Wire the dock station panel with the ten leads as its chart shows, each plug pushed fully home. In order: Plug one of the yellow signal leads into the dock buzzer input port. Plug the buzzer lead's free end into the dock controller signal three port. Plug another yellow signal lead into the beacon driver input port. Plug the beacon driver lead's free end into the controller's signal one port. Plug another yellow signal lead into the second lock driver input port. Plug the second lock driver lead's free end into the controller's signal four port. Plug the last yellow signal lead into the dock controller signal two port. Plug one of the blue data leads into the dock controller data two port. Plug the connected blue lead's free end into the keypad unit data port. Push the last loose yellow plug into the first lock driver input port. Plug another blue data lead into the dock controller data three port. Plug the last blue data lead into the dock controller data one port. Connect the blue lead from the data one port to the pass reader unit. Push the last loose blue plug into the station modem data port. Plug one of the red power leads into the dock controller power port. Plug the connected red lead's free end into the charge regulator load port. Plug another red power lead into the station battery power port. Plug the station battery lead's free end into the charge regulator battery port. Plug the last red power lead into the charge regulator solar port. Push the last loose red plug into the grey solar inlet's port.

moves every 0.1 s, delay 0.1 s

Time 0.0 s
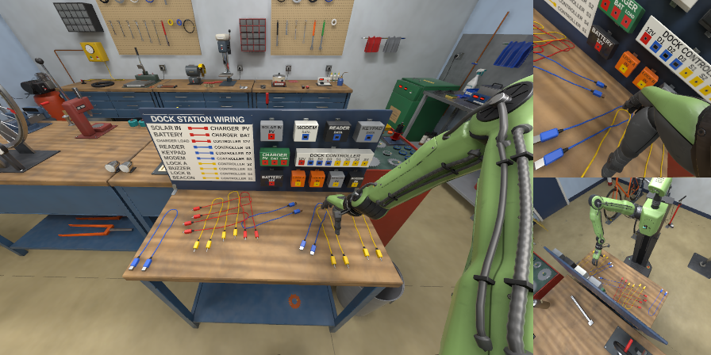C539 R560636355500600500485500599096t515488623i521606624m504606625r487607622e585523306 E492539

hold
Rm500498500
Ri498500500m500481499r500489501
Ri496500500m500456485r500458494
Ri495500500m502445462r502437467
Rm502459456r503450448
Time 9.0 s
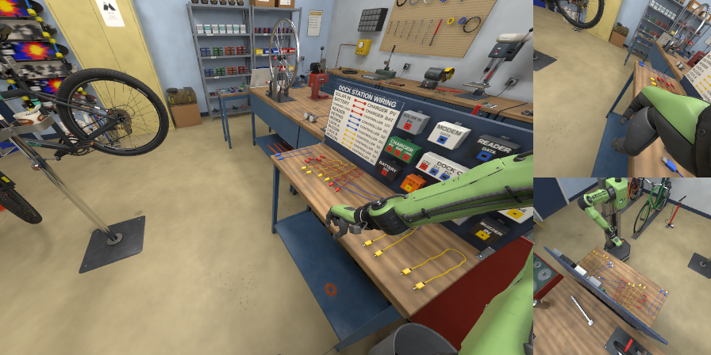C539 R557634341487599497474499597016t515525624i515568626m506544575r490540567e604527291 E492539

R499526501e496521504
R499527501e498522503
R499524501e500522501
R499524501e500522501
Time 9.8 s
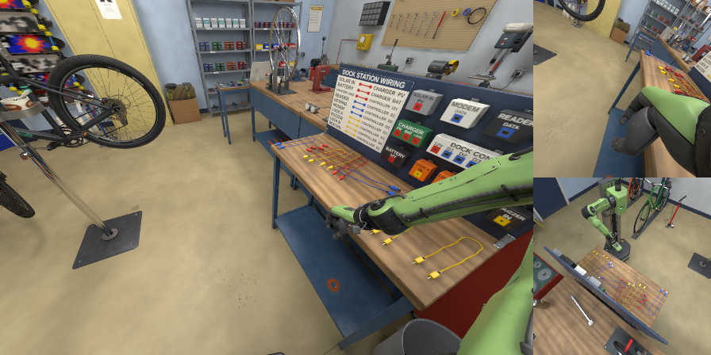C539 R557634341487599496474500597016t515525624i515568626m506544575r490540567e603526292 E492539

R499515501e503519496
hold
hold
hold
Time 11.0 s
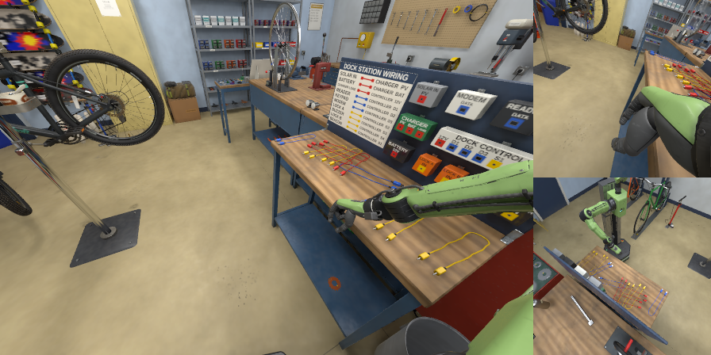C539 R560629344469594489468501595016t515525624i515568626m506544575r490540567e609530286 E492539

R523484499497499522500
R528484495498501524500
R538489493499501522500
R548495491499501517500
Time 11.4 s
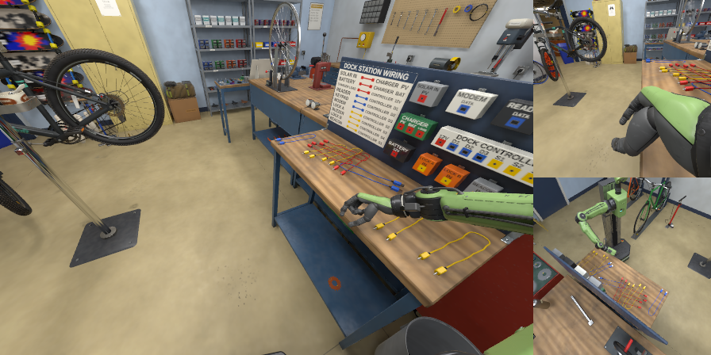C539 R570621344439578485468493595016t515525624i515568626m506544575r490540567e620542273 E492539

R554500488499501512500
R557502486498501507500
R558502483498501503500
R557500481498501500500
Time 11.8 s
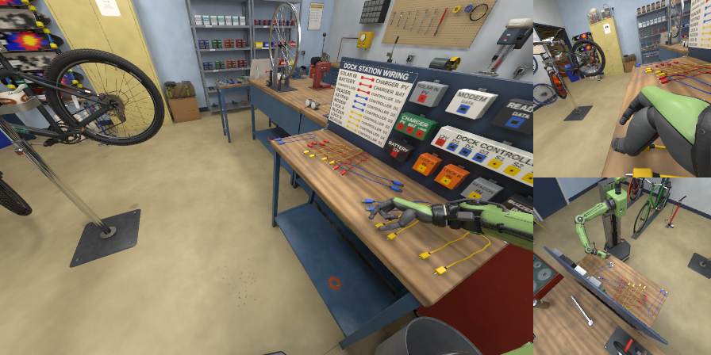C539 R594620339427567485471490595016t515525624i515569626m506544575r490540567e624555264 E492539

R555498479497501498500
R554495476497501497500
R552493472497501496500
R550492469497501496500
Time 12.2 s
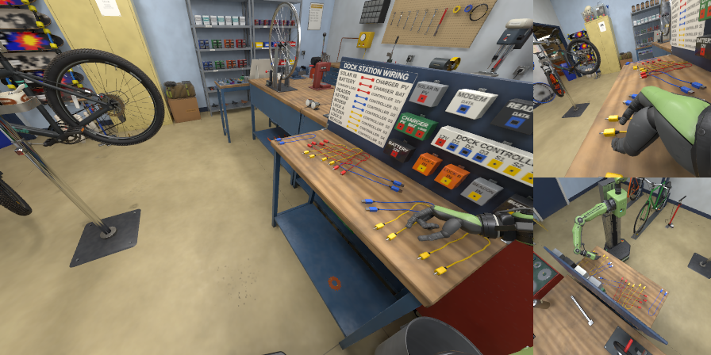C539 R618619329428567485473493596016t515525624i515569626m506544575r490540567e624558262 E492539

R546495465496500495500
R540501463496501494500
R524509472498501495500
R509516483499501497500
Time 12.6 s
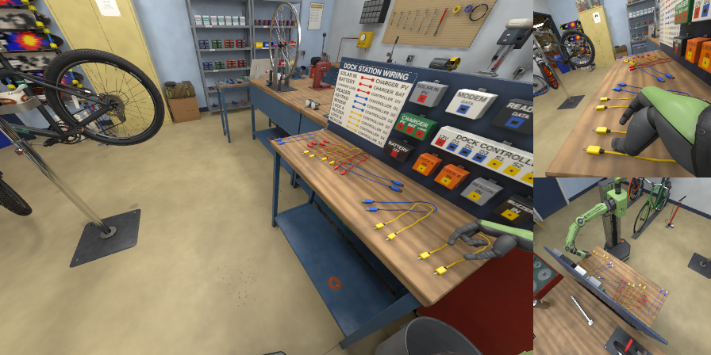C539 R638619314432572484476499597016t515525624i515569626m506544575r490540567e625560261 E492539

R501512493499500498500
hold
hold
hold
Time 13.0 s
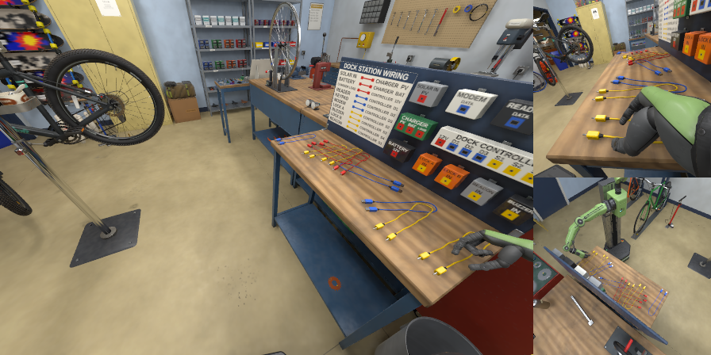C539 R639623311434573483476500597016t515525624i515569626m506544575r490540567e625562259 E492539

R486502497499496504500
R472505493498492509500
R469508492498492510500
R473509493499493508500
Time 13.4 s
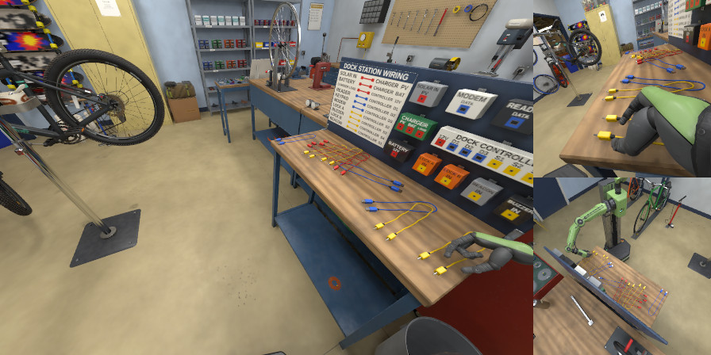C539 R631624309429567477468500595016t515525624i515569626m506544575r490540567e625562259 E492539

R481510494500495504500
R490510497
R495506499
hold
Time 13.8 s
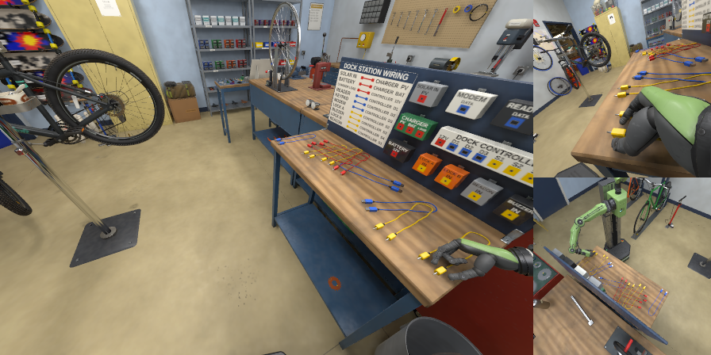C539 R624629307427563472463498593016t515525624i515569626m506544575r490540567e625563257 E492539

R500500500
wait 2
R500501500
R500502500501501500500
R500502500
R500502500
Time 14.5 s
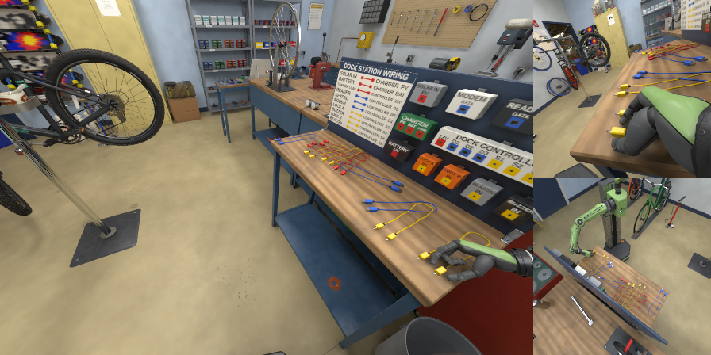C539 R624629307427563474464497593016t515525624i515569626m506544575r490540567e625564257 E492539

R500502500500501499500
R500503500
R499503500t498499501
R499504500
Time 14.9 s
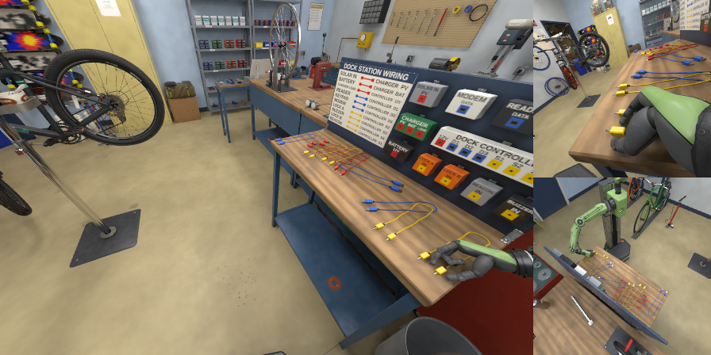C539 R624630307427564474465498594016t517525624i515568626m506544575r490540567e626564257 E492539

R500500500
Rt496499500
R500501500t496499500
hold
Rt495499500
hold
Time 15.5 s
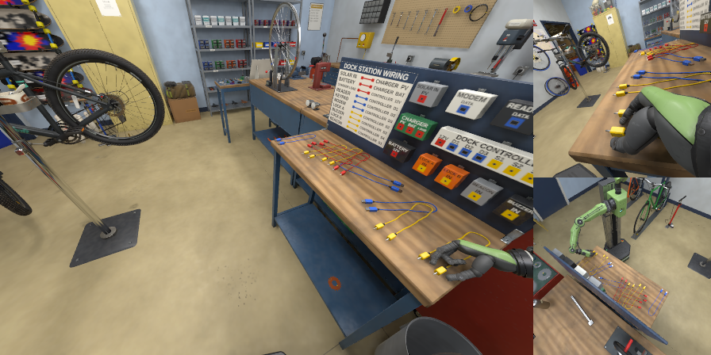C539 R624630307427563474465498594016t517525625i515569626m506544575r490540567e625564257 E492539

Rt497501500i500498500
R501501499499501500500t499513497i502487497m500500498r500500498
R502500498t500523493i503477493m500500497r500500497
Rt501529489i504474489m500500497r500500497
Rt501518493i502483493m500500497r500500497
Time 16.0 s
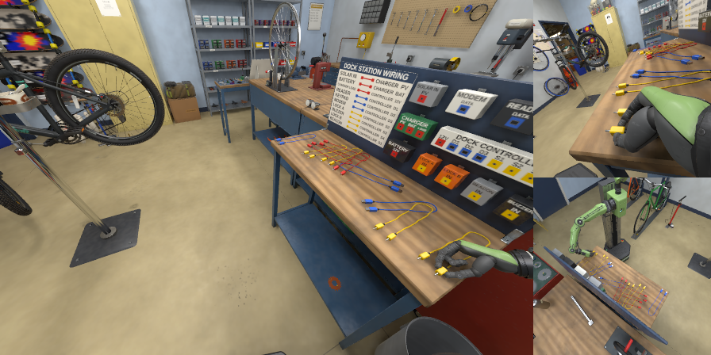C539 R624630306427563474465499594002t516535623i516558624m506544572r490540564e625564257 E492539

Rt501509497i502491497m500500497r500500497
Rt501506498i501494498m500500497r500500497
Rm500500497r500500497
Rt501508498i501492498m500500497r500501497
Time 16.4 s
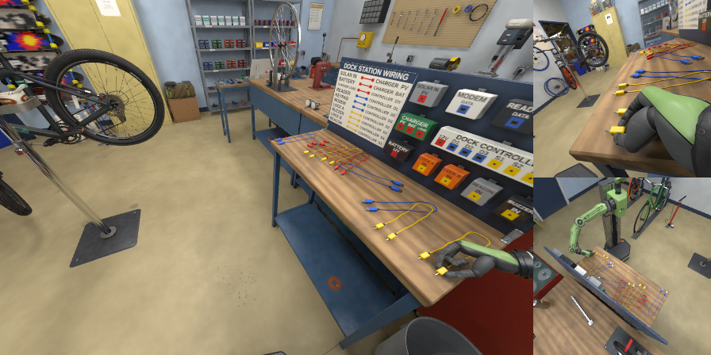C539 R625630306427563474465499594002t516534623i516559624m507544569r490540561e625564257 E492539

Rm500500497r500501497
hold
Rt501512497i502488496m500500497r500501498
Rt502516495i503484494
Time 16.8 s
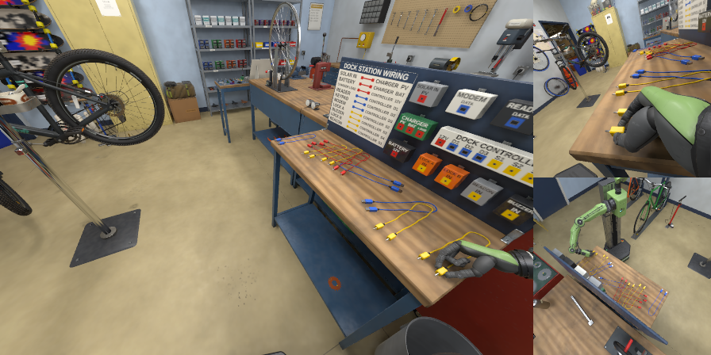C539 R625630306427563474465499594002t516534623i516559624m507544566r490541557e625564257 E492539

Rt502517494m500501498r500501499
Rt501518494i502483493r500501499
Rt502518494m500501499
hold
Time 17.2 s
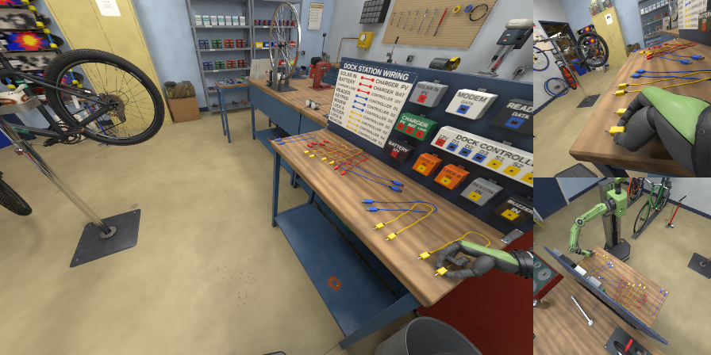C539 R625630306427563474465499594002t516535623i516558624m507545563r490543556e625564257 E492539

hold
R499489504500499502500
R499477511500499504500
R497471526501503503500
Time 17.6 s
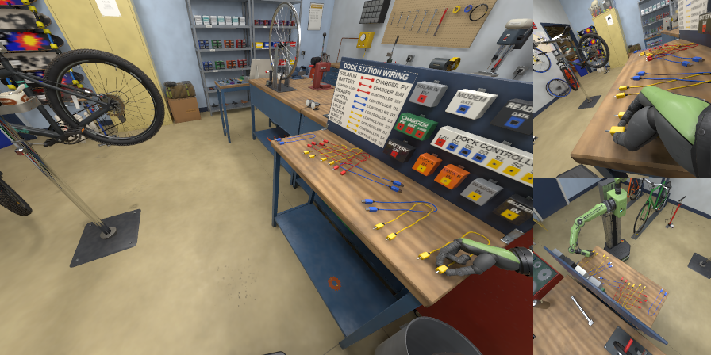C539 R624626308426562473465498594002t516535624i516558624m507545563r490543555e625564257 E492539

R494472541502508502500
R493478549504513501500
R494485553505517500500t502522491i504478491
R496488554506520499500t503526489i505474488
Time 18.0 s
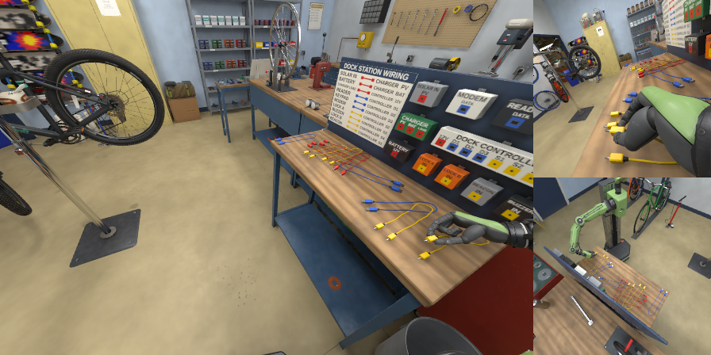C539 R622616326422561486478493597002t516535624i516558624m507545563r490543555e625561260 E492539

R497488555506521500500t504530486i506471485
R498486554507523501500t505534482i507467481
R499485552507523501500t506538479i508465478
R502484548507524501500t506539478i509463476
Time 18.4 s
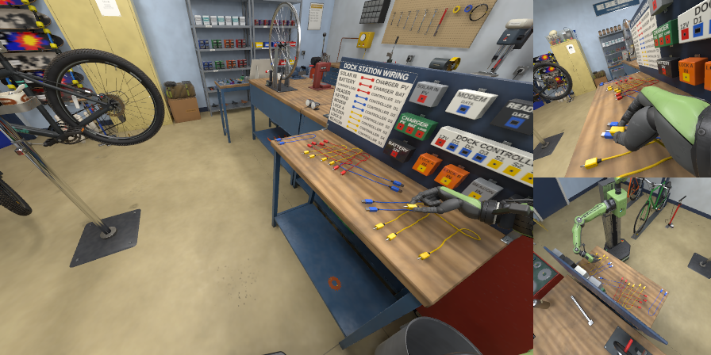C539 R620609351422560517509485598001t516536623i516558624m507545563r490543555e625561260 E492539

R505484544507524502500
R508485539506525503500
R511486534506525503500
R514487528506525503500
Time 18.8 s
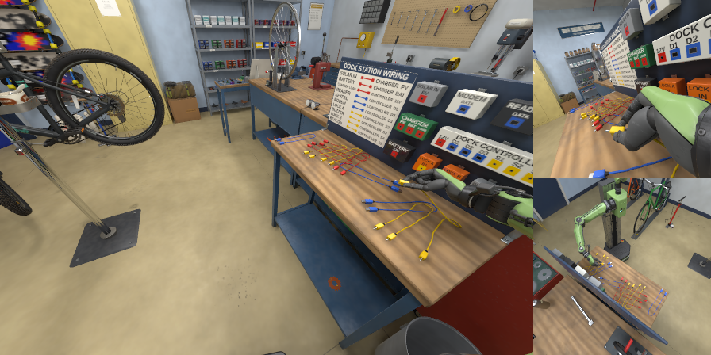C539 R623602370431555548543478587000t516536623i516558624m507545563r490543555e625562259 E492539

R515488524505525504500
R516491518505525504500
R518492513504525504500
R518494508504525504500
